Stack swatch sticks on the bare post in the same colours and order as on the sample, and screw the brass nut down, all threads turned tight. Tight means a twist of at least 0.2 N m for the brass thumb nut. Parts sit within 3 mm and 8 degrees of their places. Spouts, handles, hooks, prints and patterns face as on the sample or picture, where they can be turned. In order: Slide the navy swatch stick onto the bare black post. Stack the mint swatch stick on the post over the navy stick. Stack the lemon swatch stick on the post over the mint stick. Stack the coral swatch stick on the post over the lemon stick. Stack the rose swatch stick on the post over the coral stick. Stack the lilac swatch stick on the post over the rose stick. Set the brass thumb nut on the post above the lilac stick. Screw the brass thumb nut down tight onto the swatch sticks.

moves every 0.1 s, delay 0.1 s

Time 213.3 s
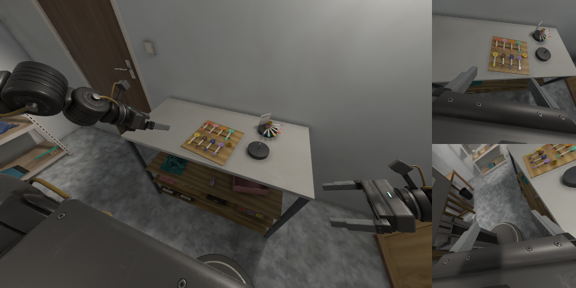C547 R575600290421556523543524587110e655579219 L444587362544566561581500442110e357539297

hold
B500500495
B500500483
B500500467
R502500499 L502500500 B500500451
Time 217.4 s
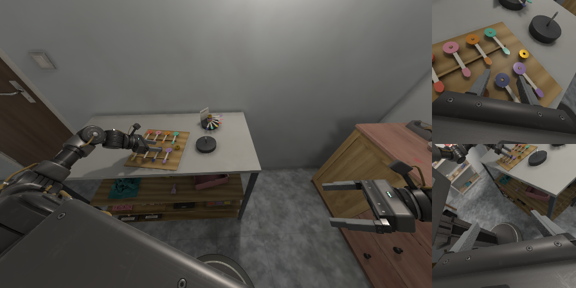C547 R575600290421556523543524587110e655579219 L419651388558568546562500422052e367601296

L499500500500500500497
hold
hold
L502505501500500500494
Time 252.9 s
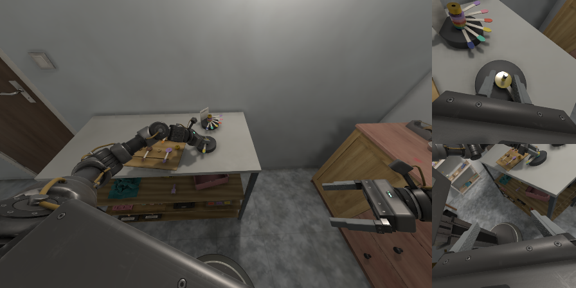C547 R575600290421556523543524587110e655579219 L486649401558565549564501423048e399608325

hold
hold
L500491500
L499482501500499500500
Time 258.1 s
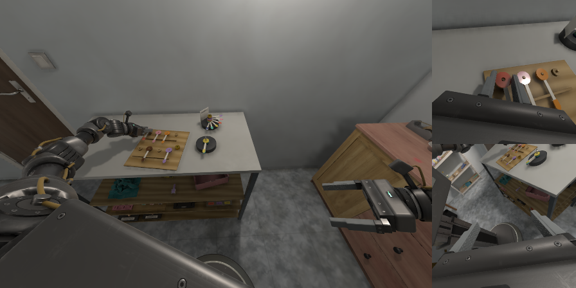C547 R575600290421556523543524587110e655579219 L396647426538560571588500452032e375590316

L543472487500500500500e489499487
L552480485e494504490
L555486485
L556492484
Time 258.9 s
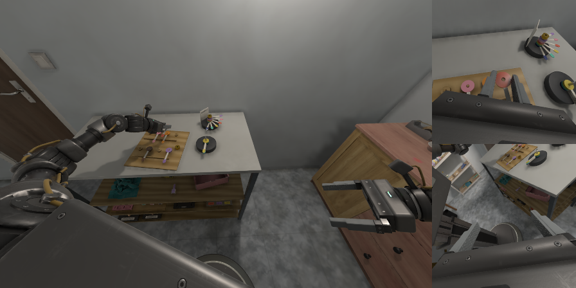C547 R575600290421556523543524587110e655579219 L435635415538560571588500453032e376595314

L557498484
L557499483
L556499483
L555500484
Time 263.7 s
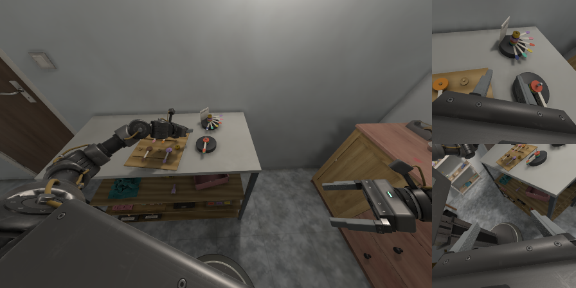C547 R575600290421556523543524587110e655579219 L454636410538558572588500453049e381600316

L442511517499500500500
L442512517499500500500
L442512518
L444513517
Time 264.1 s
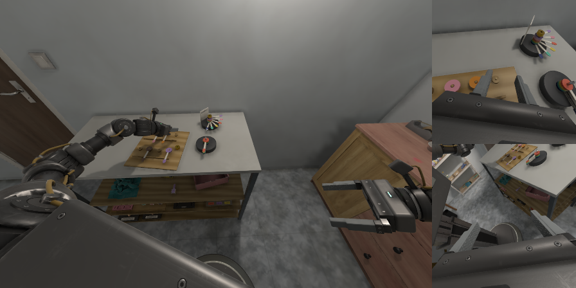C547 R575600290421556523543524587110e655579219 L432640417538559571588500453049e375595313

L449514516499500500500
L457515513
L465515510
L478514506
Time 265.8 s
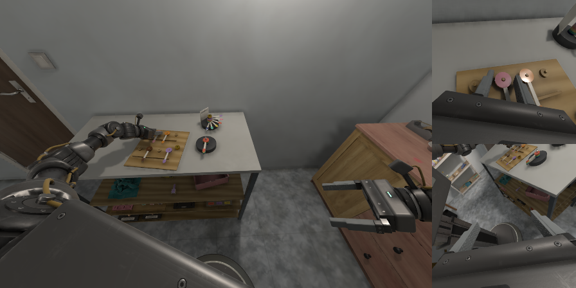C547 R575600290421556523543524587110e655579219 L408655425538560570588500453044e379597316

hold
L500500500499500500496
hold
hold
L500499500500500500496
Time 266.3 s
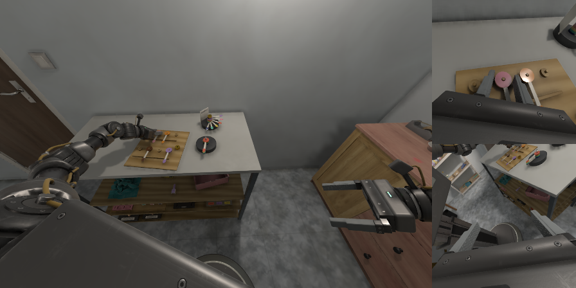C547 R575600290421556523543524587110e655579219 L408655425538561570588500453040e379597316

L500499500
L500499500500500500496
L500500500
L500500500500500500496
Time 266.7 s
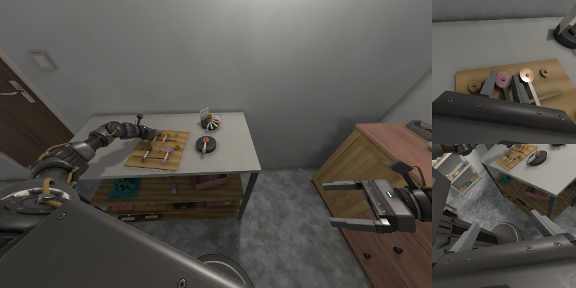C547 R575600290421556523543524587110e655579219 L408655425537561570588500453032e379596316

hold
L500500499500500500496
hold
L500500500
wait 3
L500492500
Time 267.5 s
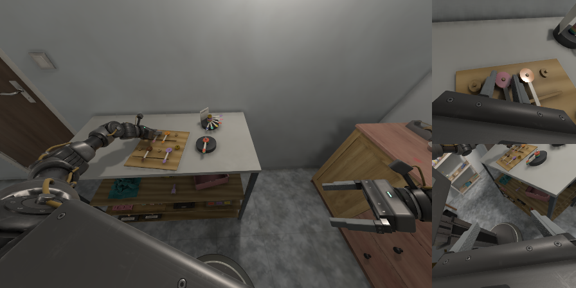C547 R575600290421556523543524587110e655579219 L408655425537561570588500453032e379596316

L501484499
L506471498
L514464495
L528463491
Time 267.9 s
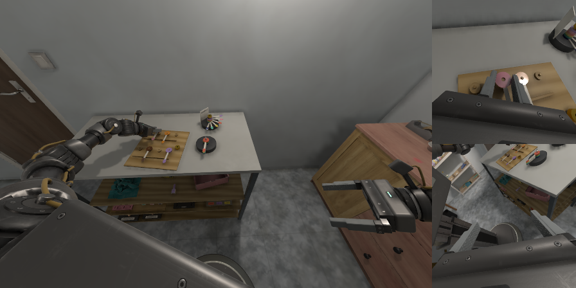C547 R575600290421556523543524587110e655579219 L411645425537561570588500453032e375593315

L541470487e495498495
L550479484
L553487483
L555493482
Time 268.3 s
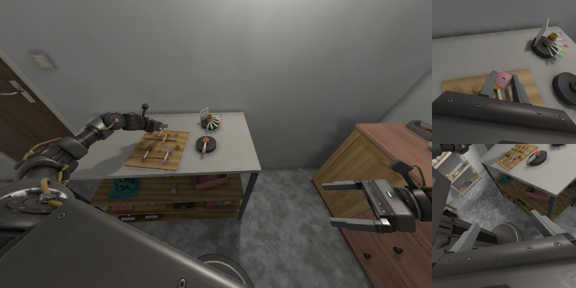C547 R575600290421556523543524587110e655579219 L428636419537561570588500453032e375593314

L556496482
L555497482
L556498482
L557498482
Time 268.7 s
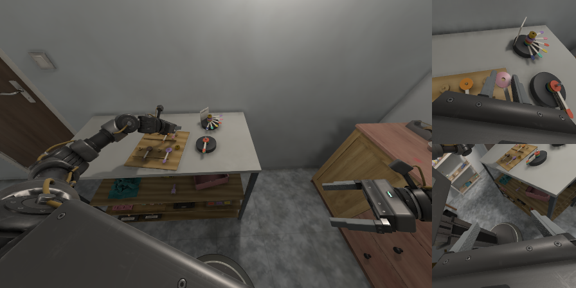C547 R575600290421556523543524587110e655579219 L450635412537561570588500453032e381598317

L555499483
L555500482
L552500483
L547501485
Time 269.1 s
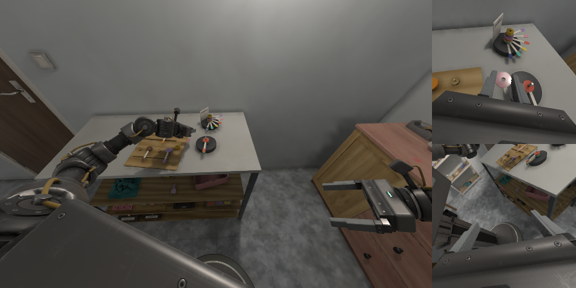C547 R575600290421556523543524587110e655579219 L471635405537561570588500453032e392605322

L541502487
L532506489e524516503
L524508492e518515499
L513509496e510511497
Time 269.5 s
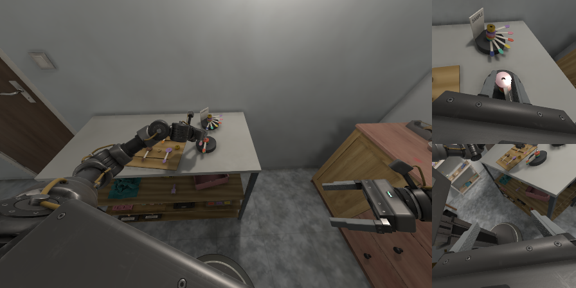C547 R575600290421556523543524587110e655579219 L485637401537561570588500453032e401610324

L505508499e503505497
L500506499e499502498
Le498501499
hold
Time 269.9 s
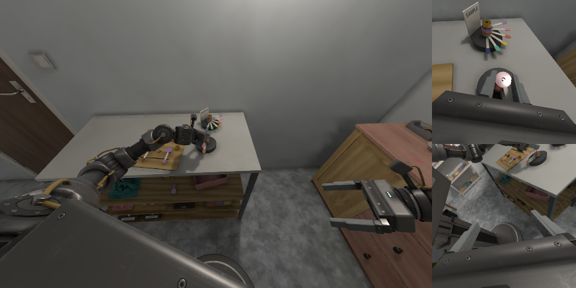C547 R575600290421556523543524587110e655579219 L486639401537561570588500453032e402612324

hold
L500499501500499500500
hold
L500500500
hold
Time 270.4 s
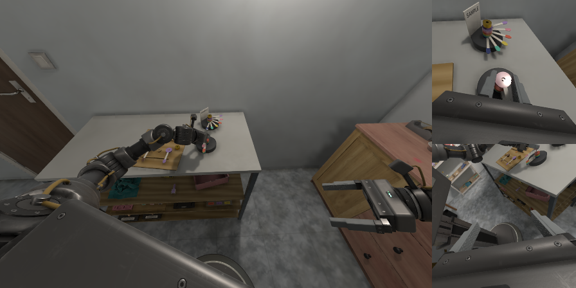C547 R575600290421556523543524587110e655579219 L486639401537561570589500454032e402612324

L500501499501500500500
L500503500502500500500
L500505500503500499500
L500505500504500499500
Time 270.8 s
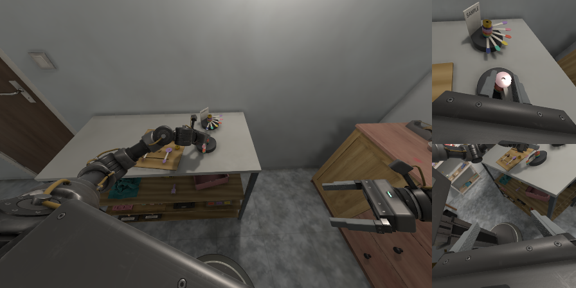C547 R575600290421556523543524587110e655579219 L486640401537559571589500454032e402613323

L500505499504500500500
L500506499504500500500
L500505499503500500500
L499506499502500500500
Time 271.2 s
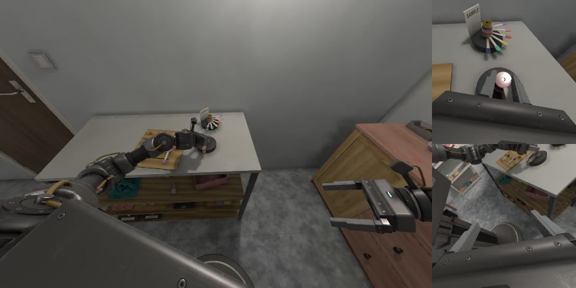C547 R575600290421556523543524587110e655579219 L486642401537556574589503454032e400615320

L500506499
L500506500
L500505500
L500505500499500500500
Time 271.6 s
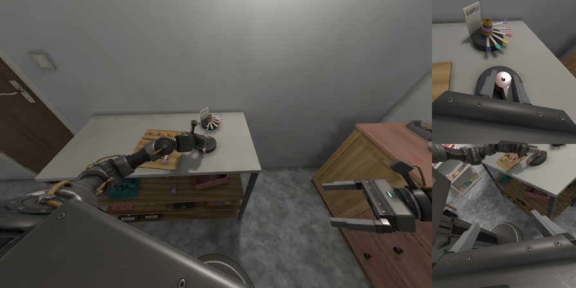C547 R575600290421556523543524587110e655579219 L486644401537555575589503454032e400615319

L500505500498500500517
hold
hold
hold
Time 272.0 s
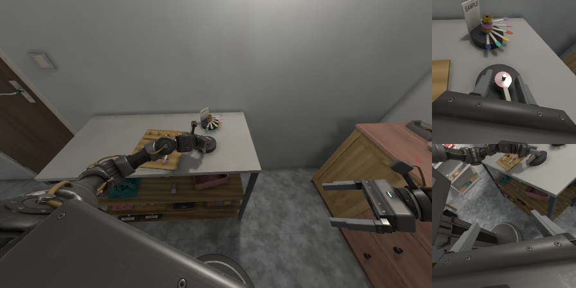C547 R575600290421556523543524587110e655579219 L486646401537556574589502454049e401616319

hold
hold
L498493500500501500500
L495486499
L484481496499504501500
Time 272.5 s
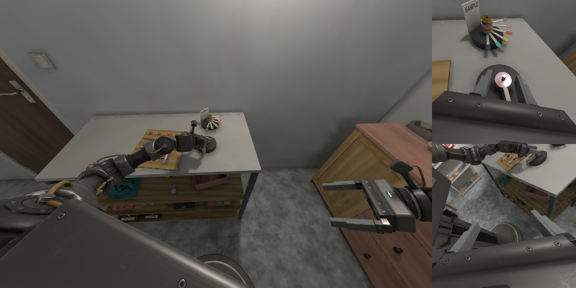C547 R575600290421556523543524587110e655579219 L485643401538556574588502453049e399614320

L472482492497507501500
L458489490497509502500
L451497487497509502500
L447504486497509502500
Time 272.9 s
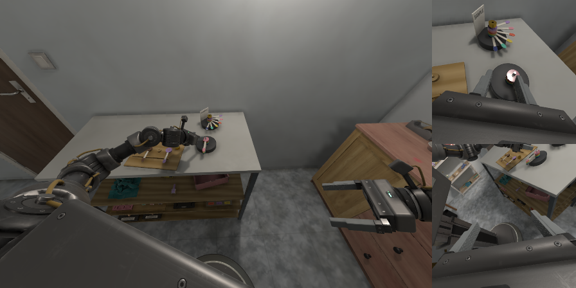C547 R575600290420556523542524587110e655579219 L471639397543560568583503444049e386605317

L446507486496509501500
L446509486496509502500
L447510487497509502500
L451511488497509502500
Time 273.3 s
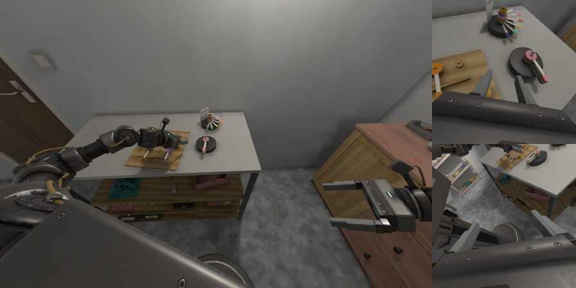C547 R575600290420556523543524587110e655579219 L450642391550564559576502435049e370592308

L456513489497509502500
L463513491497509502500
L472514493497508501500
L483513495498506501500
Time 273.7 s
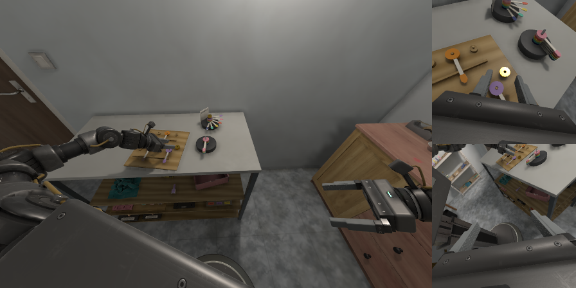C547 R575600290421556523543524587110e655579219 L436647388555567550567500426049e363584303

L491511497498504501500
L497506499499503501500
hold
hold
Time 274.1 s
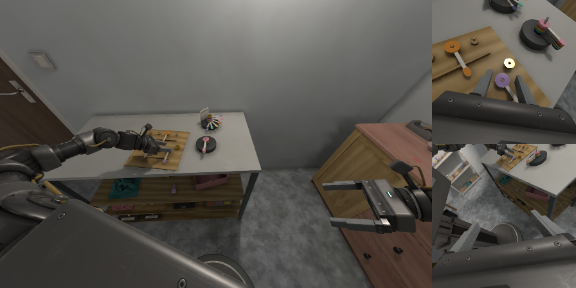C547 R575600290421556523543524587110e655579219 L433650387556568547564500423049e363584303

hold
L502507501500500500496
L503513502
L502515502
L501511502
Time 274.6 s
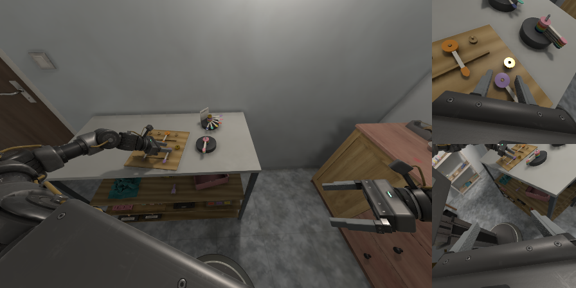C547 R575600290421556523543524587110e655579219 L434653387556568547564500423045e364587304

L500506500
hold
hold
L500500500500500500496
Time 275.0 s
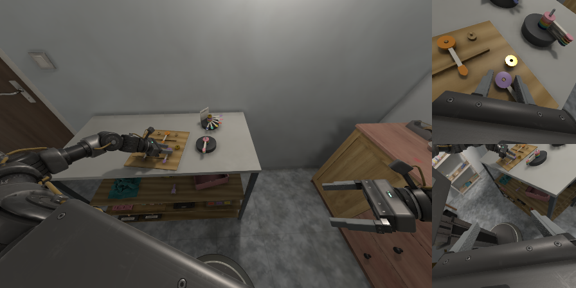C547 R575600290421556523543524587110e655579219 L434655388556568547564500423045e365588304

hold
L500500500500500500496
hold
L500500500500500500496
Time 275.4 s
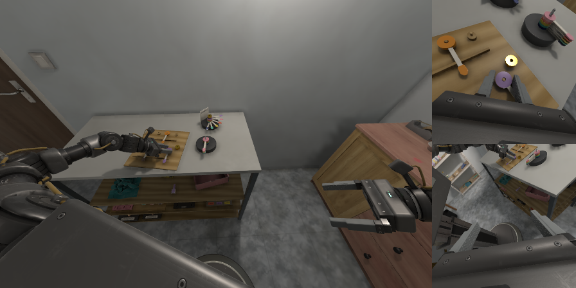C547 R575600290421556523543524587110e655579219 L434655388556568547564500423038e365588304

hold
L500500500500500500496
hold
L500500500500500500496
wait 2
L500493500
L501484500
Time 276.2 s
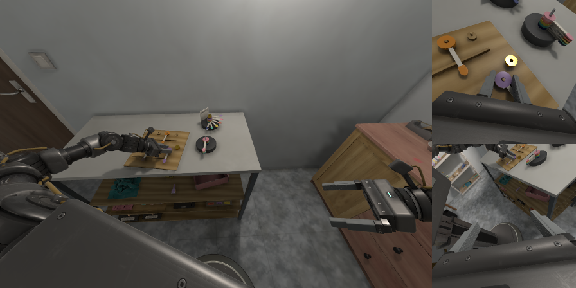C547 R575600290421556523543524587110e655579219 L434655388556568547564500423034e365588304

L504471501
L510464502
L523463506
L536468509500501500500
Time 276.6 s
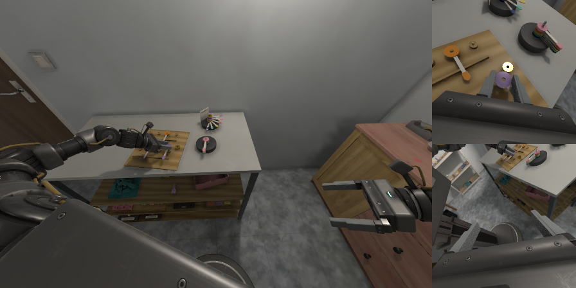C547 R575600290421556523543524587110e655579219 L436644388556568547564500423034e364583306

L547477511
L552486512
L554493513
L554496513
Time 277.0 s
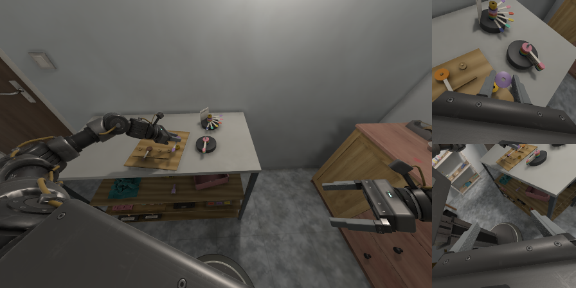C547 R575600290421556523543524587110e655579219 L455636393557568546563500423034e375591316

L554498512
L552499512
L545500511
L538502509500501500500
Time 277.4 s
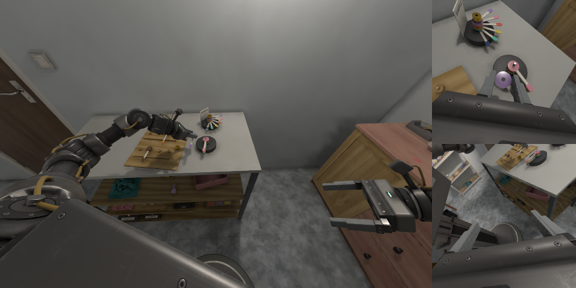C547 R575600290421556523543524587110e655579219 L475635398557568546563500423034e391597327

L530505507
L522508505
L511510502
L504509501
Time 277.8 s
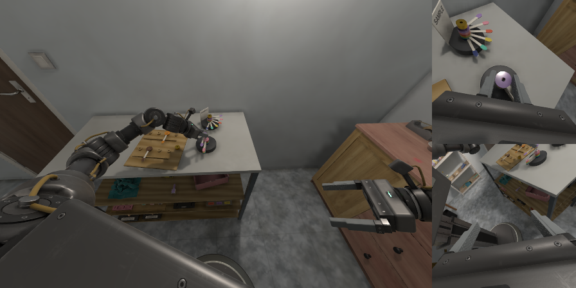C547 R575600290421556523543524587110e655579219 L486637400557568546562500422034e399600330

hold
hold
hold
hold
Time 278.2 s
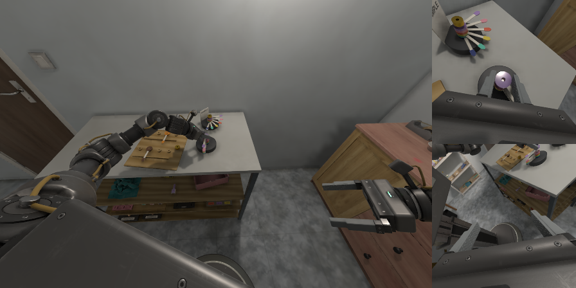C547 R575600290421556523543524587110e655579219 L487639401557568546563500422034e399601330

L500502500501500500500
L500504499502500500500
L499505499503500500500
L499505499504500500500
L500505500504500499500
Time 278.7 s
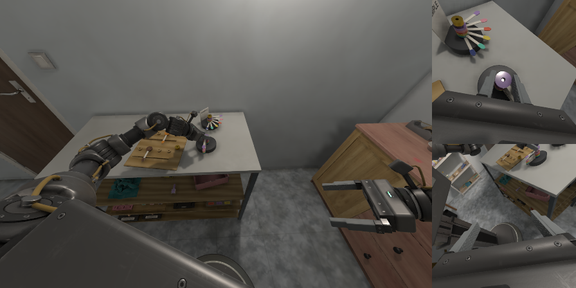C547 R575600290421556523543524587110e655579219 L486641400557567548563502422034e398602328

L500505499503500499500
L500504499503500499500
L500505499
L500505499501500500500
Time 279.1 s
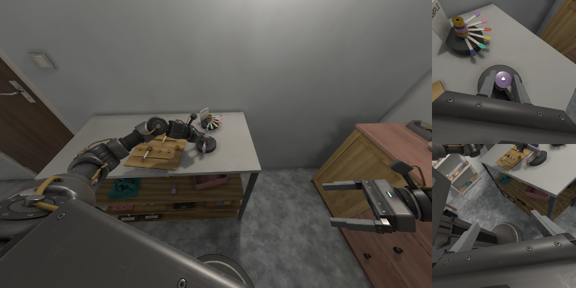C547 R575600290421556523543524587110e655579219 L486643400558564551563505422034e397604326

L500505499
hold
L500502500500500500514
hold
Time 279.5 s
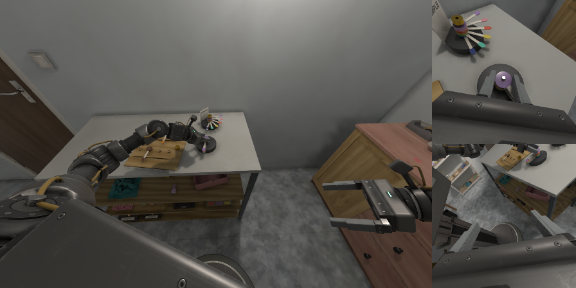C547 R575600290421556523543524587110e655579219 L486644400558564551563505422034e397605326

hold
hold
hold
hold
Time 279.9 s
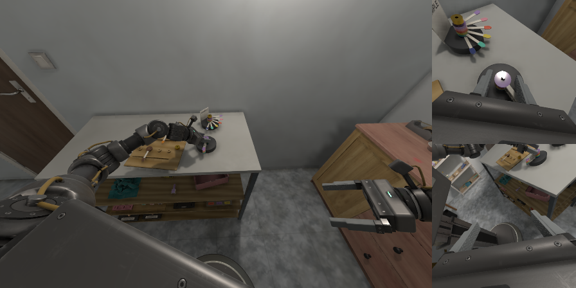C547 R575600290421556523543524587110e655579219 L486644400558564551563505422048e397605326

L498493499500500500494
L495487499
L483483497499499500500
L471486495498498500500
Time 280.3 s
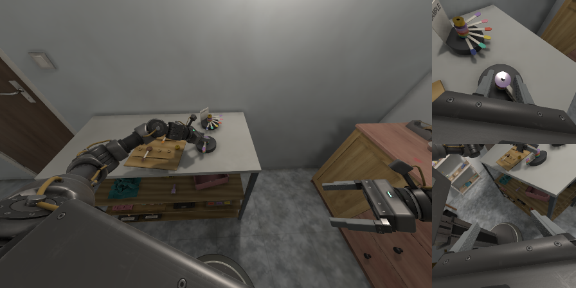C547 R575600290421556523543524587110e655579219 L485641400558564551563505422042e395603326

L458493493498498500500
L450502491498498500500
L447507490498498500500
L448510490498498500500
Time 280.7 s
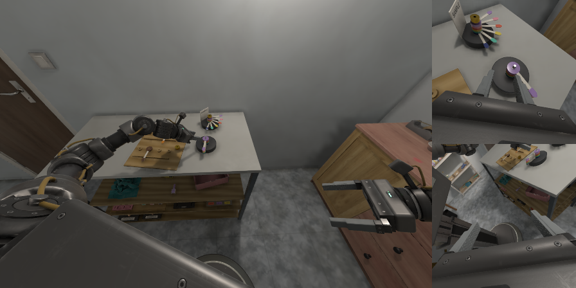C547 R575600290420556523543524587110e655579219 L468640397556565551565503424042e381597319

L452512492498498500500
L456513493498498500500
L464515494498498500500
L473515495499498500500
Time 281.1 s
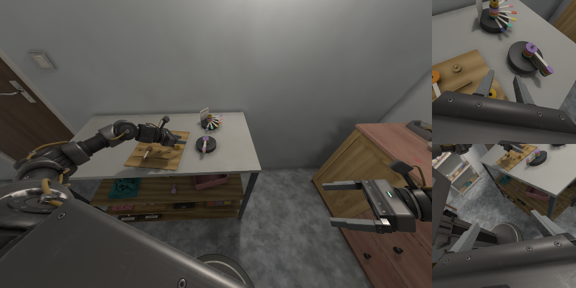C547 R575600290420556523543524587110e655579219 L450644394555567551567501426042e371591311

L484514497499498500500
L492511499
L497507500
hold
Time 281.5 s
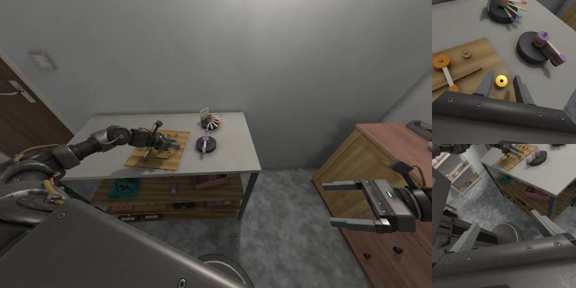C547 R575600290421556523543524587110e655579219 L444649393554567551569500427042e369591308

hold
hold
L502507501500500500494
L503515502
L503518502
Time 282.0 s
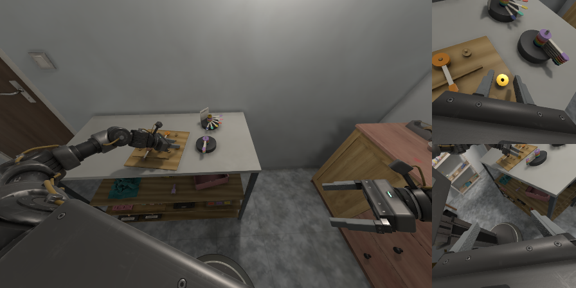C547 R575600290421556523543524587110e655579219 L445651393554567551569500427040e370593309

L501514502
L500507501
hold
L500500499
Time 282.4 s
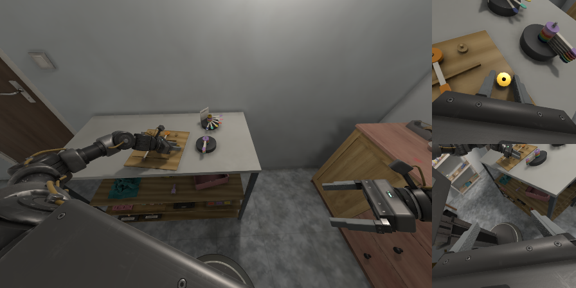C547 R575600290421556523543524587110e655579219 L445656393554567551569500427036e372595309

L500500499500500500494
hold
L500500500500500500494
hold
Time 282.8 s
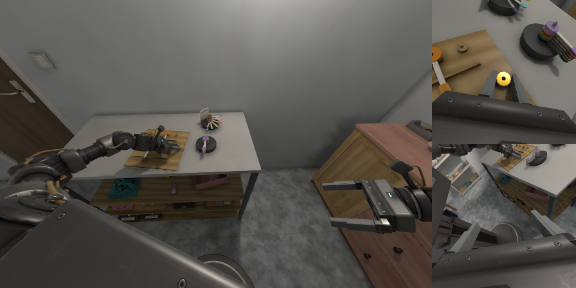C547 R575600290421556523543524587110e655579219 L445656393554567551569500427029e372595309

L500500500500500500494
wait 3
L500492500
L500483500
L503470501500503500500
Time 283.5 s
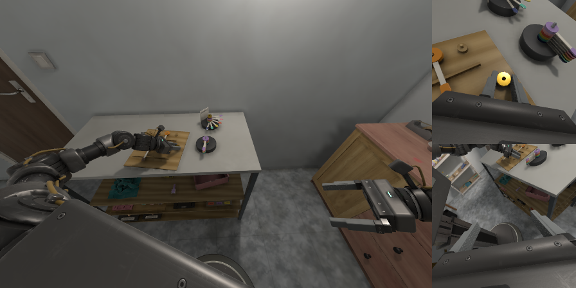C547 R575600290421556523543524587110e655579219 L445653393554567551569500427028e371594309

L508463501500505500500
L519459503500507500500
L532461505500507500500
L545471507500507500500
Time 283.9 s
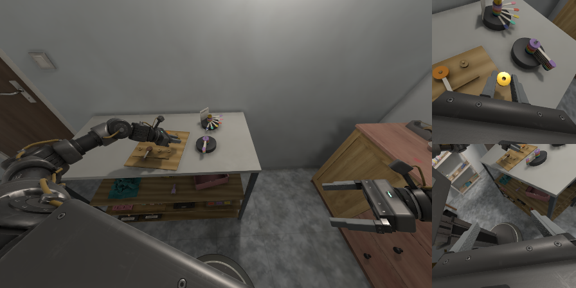C547 R575600290421556523543524587110e655579219 L452639394558567547563500422028e373589314

L552483509500507500500
L555493509499507500500
L554496509500507500500
L548499507500507500500
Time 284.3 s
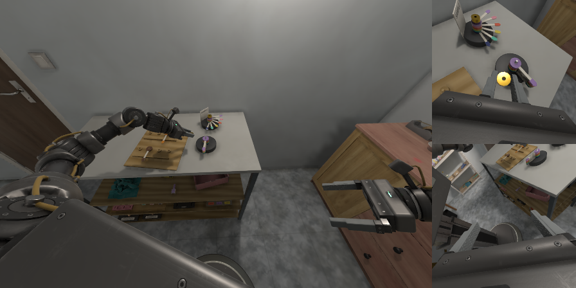C547 R575600290421556523543524587110e655579219 L472634398562567541555500417028e387593325

L541501506500507500500
L531505504500506500500
L522509503500506500500
L512510502
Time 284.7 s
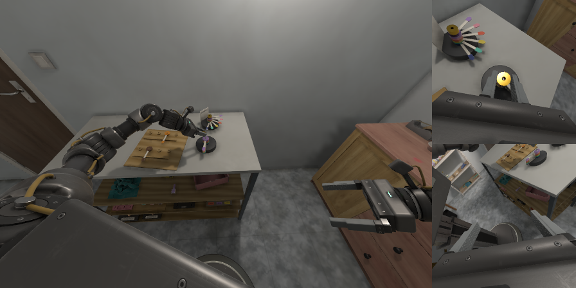C547 R575600290421556523543524587110e655579219 L485636400565567535548500412028e398596332

L505508501
L500505500
hold
hold
